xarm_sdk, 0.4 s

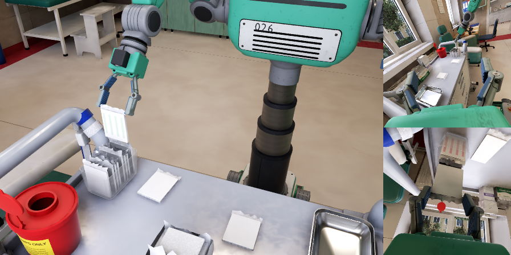R 582 -305 1052, 64 -3 -76, 5 100 0, 68. L 391 270 1157, 45 -89 -7, -89 -44 -7, 116. Base. Camera 1132 122 1443, -77 -32 -55, -39 92 0
right.set_servo_cartesian([582.0, -305.0, 1051.9, -179.9, 40.1, 177.1])
right.set_gripper_position(496)
left.set_servo_cartesian([391.3, 270.2, 1157.2, -134.7, -84.3, -108.7])
left.set_gripper_position(850)
base.move(0.0, 0.0, 0.0)

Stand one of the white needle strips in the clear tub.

right.set_servo_cartesian([581.4, -304.3, 1032.6, -180.0, 40.1, 177.0])
right.set_gripper_position(425)
left.set_servo_cartesian([391.3, 270.0, 1157.2, -135.3, -84.2, -108.1])
base.move(0.0, -0.1, 0.0)
